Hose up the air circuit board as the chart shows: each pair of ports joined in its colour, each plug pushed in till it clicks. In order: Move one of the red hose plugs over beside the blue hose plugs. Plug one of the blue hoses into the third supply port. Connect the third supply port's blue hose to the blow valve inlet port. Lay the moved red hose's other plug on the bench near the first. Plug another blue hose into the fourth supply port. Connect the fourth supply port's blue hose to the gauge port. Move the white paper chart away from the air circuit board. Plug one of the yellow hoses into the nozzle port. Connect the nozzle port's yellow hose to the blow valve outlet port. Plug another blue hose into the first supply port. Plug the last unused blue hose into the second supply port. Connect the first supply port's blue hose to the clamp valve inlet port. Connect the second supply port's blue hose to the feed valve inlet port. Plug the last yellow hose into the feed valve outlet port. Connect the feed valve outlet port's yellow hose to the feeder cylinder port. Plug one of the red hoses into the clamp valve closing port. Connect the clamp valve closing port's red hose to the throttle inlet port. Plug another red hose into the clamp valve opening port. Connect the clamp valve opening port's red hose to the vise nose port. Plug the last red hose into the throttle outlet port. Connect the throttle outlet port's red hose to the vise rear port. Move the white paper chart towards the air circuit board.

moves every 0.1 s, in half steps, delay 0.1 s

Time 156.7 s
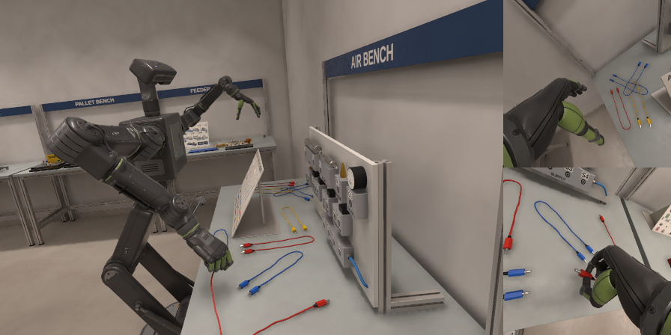C515 R461624442497599517590509458001t517535606i519557608m506545563r490543556l478542551e391520422 L491534669500600500400500498096t515512623i521394624m504394625r487393622l472396602e408529688

R482510511495490495500e444548507
R482512512495490495500e439552511
R481518517493490496500e438566515
R480524519493490496500e434572524 Le502502500
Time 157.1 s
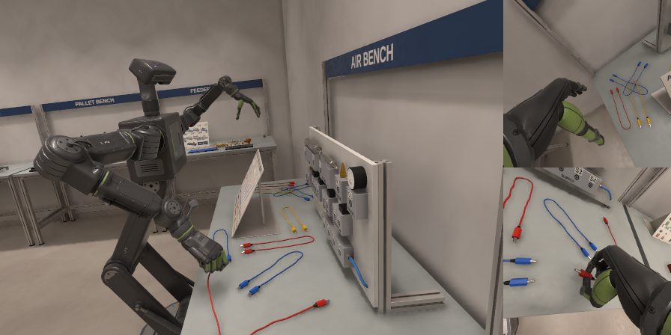C515 R457627445500599512594504465001t517535606i519557608m506545563r490543556l478542551e378532425 L491534669500600500400500498096t515512623i521394624m504394625r487393622l472396602e408530688

R480524519494488493500e434574532
R482524519494488493500e437568536
R487520515495490495500e459550528
R494510508e483524514
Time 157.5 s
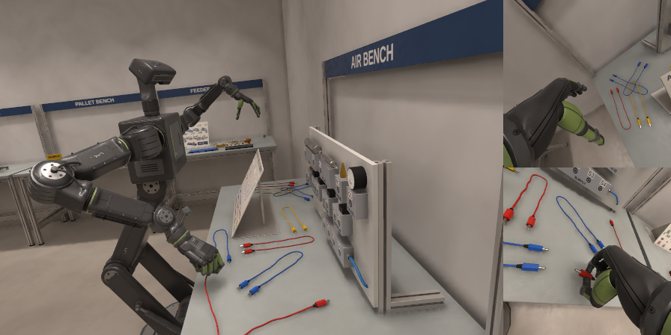C515 R453633449503600508596499473001t517535605i519557608m506545563r490543556l478542551e366546431 L491534669500600500400500498096t515512623i521394624m504394625r487393622l472396602e408530688

R500502502
hold
hold
hold
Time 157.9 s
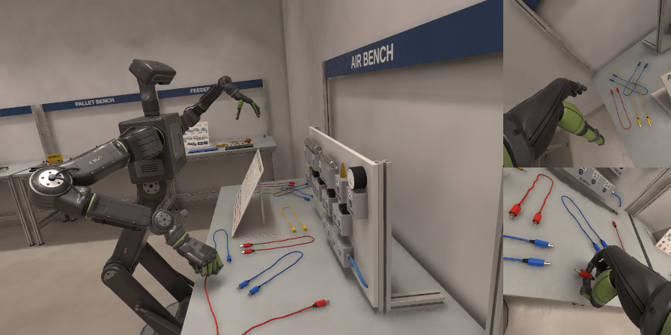C515 R453633449504600507597498474001t517535605i519557608m506545563r490543556l478542551e365547432 L491534669500600500400500498096t515512623i521394624m504394625r487393622l472396602e408530688

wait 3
R501500498
hold
hold
R500500500500498500500
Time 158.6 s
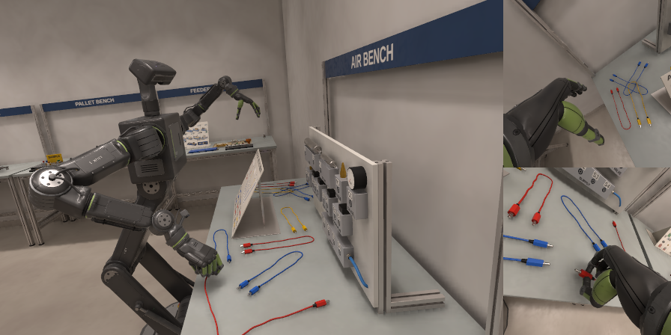C515 R453633449504600507597498474001t517535605i519557608m506545563r490543556l478542551e365547432 L491534669500600500400500498096t515512623i521394624m504394625r487393622l472396602e408530688

R501506494502494501500
R501514487502488501500e516490490
R501518485502484501500e518490489
R500518484502484501500e521486487
